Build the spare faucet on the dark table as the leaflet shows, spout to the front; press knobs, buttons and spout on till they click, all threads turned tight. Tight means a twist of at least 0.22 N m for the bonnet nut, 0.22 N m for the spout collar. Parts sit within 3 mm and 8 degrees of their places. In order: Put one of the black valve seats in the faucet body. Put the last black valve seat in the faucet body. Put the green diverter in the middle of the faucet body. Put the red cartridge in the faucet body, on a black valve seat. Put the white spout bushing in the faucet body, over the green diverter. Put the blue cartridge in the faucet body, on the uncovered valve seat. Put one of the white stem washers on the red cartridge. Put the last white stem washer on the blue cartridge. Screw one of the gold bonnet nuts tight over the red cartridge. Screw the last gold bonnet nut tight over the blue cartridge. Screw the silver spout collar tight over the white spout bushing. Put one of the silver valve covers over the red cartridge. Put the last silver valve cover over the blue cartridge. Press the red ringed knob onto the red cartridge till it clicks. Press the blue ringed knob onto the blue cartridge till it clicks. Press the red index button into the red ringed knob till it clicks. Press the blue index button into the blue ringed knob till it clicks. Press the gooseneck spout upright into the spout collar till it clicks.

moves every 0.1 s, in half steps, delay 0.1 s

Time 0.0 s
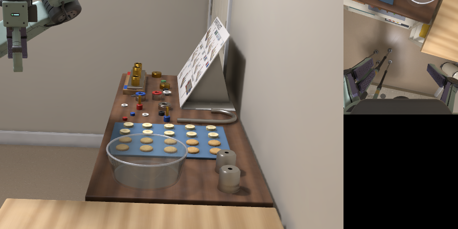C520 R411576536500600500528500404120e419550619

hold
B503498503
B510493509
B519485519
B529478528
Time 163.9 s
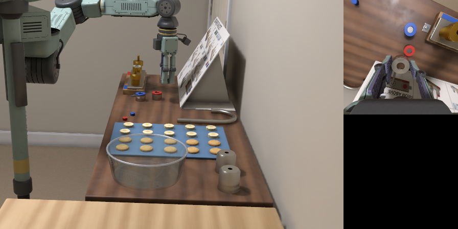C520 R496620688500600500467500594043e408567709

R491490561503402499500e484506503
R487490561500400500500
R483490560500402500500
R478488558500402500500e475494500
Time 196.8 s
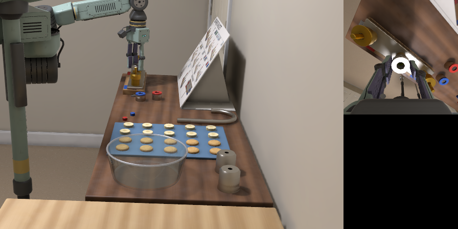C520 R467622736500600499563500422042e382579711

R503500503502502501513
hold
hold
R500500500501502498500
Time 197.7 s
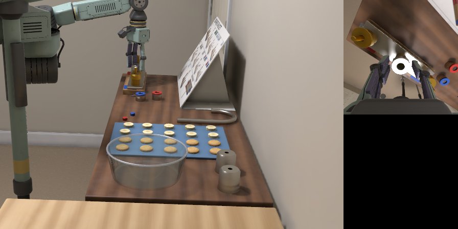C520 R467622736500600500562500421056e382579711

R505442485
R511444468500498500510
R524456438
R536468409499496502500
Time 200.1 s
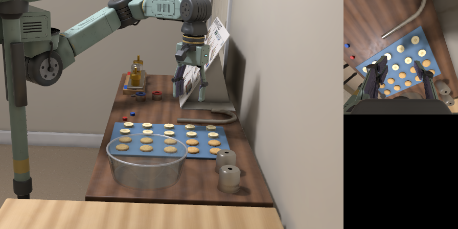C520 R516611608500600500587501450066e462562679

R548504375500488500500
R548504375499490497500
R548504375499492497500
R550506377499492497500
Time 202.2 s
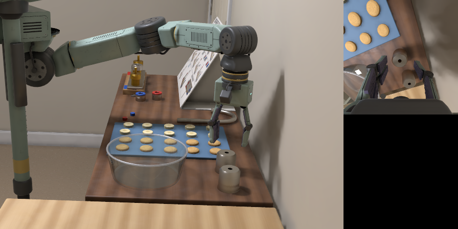C520 R538621548500600500593500463066e486571621

R496548499
R498546499
R498536499
R500524500
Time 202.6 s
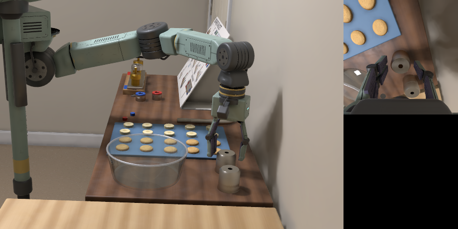C520 R537630547500600500593500463066e487576622

hold
R500506500
hold
R500500500500500500477
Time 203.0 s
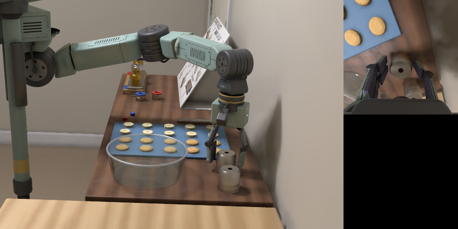C520 R537633547500600500593500463066e487577623

hold
hold
hold
hold
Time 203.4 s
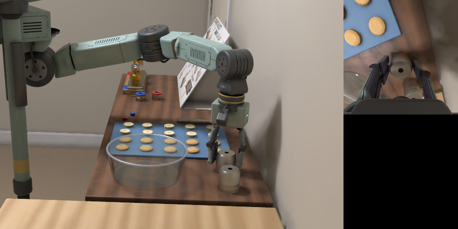C520 R537633547500600500593500463054e487577623

hold
hold
hold
hold
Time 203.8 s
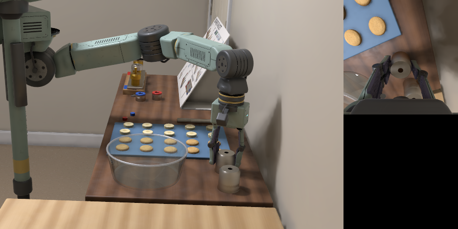C520 R537633547500600500593500463049e487577623

hold
R499480502
R497458508
R493438527500498500500
R484434552
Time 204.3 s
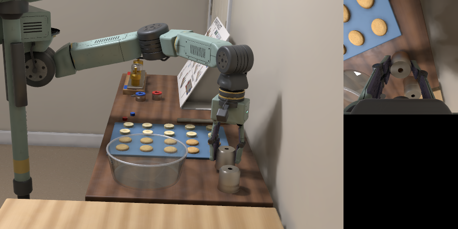C520 R537630548500600500593500463049e487575623

R474442586500496500500
R463458610499496502500
R460476626501494503500
R458486631501492503500
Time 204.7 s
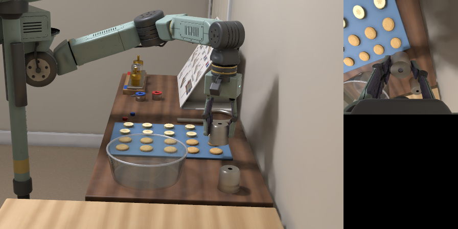C520 R532618563501600500594499465049e483568640

R456490631501492503500
R457490629501490503500
R457490633501488503500
R457490633499488502500
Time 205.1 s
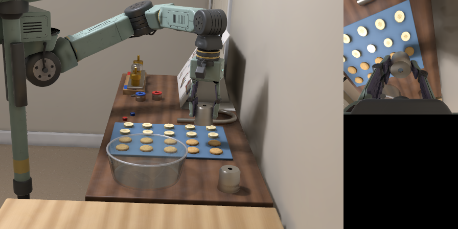C520 R523615590501600500595499470049e473565665

R458490631499490502500
R456492631501490503500
R456492631501488503500
R458490631502488501500
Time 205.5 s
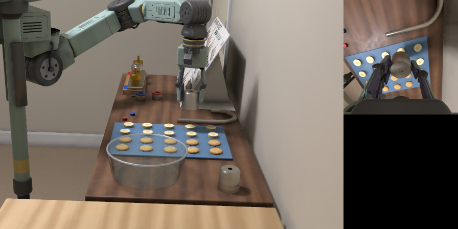C520 R515614614501600499597499477049e456565686

R458490631502490501500
R458490631501490503500
R459490630499488502500
R459490630500488500500
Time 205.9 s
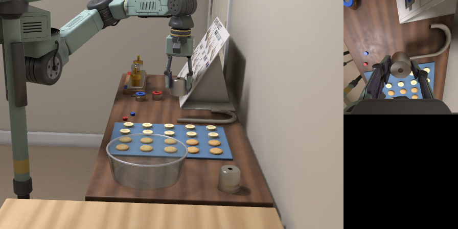C520 R505611644500600500599500486049e437567701

R458492631502488501500
R459490630502490501500
R458490631502490501500
R459490630500488500500e421502513
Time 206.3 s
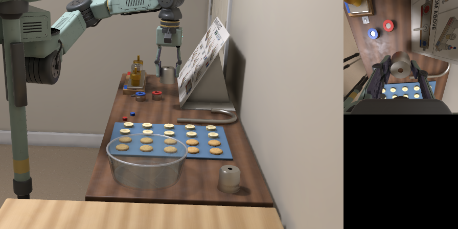C520 R497609671500600500600500494049e417570709

R459490630500488500500e419480501
R457490633502488501500e429476496
R457490633502488501500e444490497
R457490633502490501500
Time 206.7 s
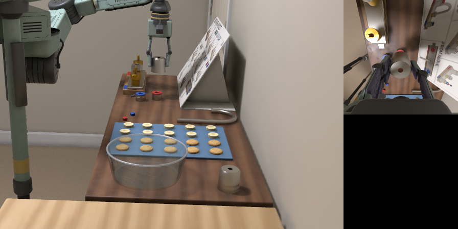C520 R488607698500600499600500502049e401569710

R459490628502490501500
R459490630502490501500
R458490631502492501500
R459492630502494501500
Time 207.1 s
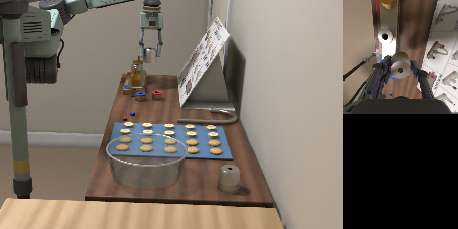C520 R479605725500600500600500509049e394570710

R460494626502494501500
R463496618
R470502598502498501500
R479508573502498501500
